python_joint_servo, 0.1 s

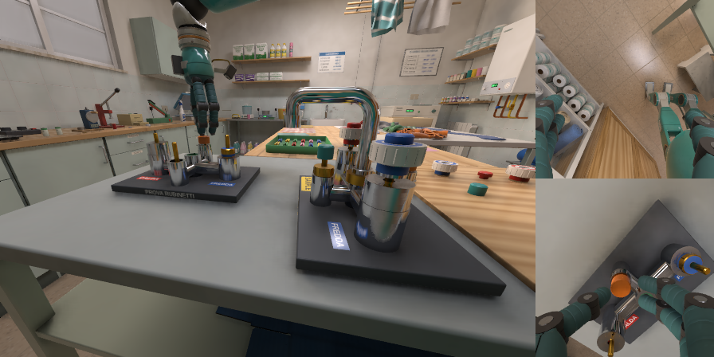R joints 119 55 -97 67 -67 84 39, 608 -213 974, -2 1 -100, -100 8 2, 29, tips 0 -24 145, 12 22 147, -12 22 147. L joints 99 118 -49 124 -56 106 -51, 301 380 1116, 0 0 -100, 0 -100 0, 126, tips 0 75 145, 12 -74 147, -12 -74 147. Torso joints 433. Base. Head -38 20. Camera 177 -57 1010, 74 -58 -34, -62 -79 0
right.servo_j([2.077, 0.953, -1.689, 1.164, -1.178, 1.471, 0.672])
right.gripper.move(0.029)
right.move_thumb(0.000, -0.024, 0.145)
right.move_index(0.012, 0.022, 0.147)
right.move_middle(-0.012, 0.022, 0.147)
left.servo_j([1.736, 2.053, -0.847, 2.159, -0.970, 1.842, -0.890])
left.gripper.move(0.126)
left.move_thumb(0.000, 0.075, 0.145)
left.move_index(0.012, -0.074, 0.147)
left.move_middle(-0.012, -0.074, 0.147)
torso.move(0.433)
base.move(0.000, 0.000, 0.000)
head.move(-0.665, 0.349)

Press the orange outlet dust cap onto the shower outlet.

right.servo_j([2.087, 0.986, -1.690, 1.243, -1.183, 1.465, 0.716])
right.move_thumb(0.000, -0.024, 0.146)
right.move_middle(-0.012, 0.023, 0.147)
head.move(-0.662, 0.348)
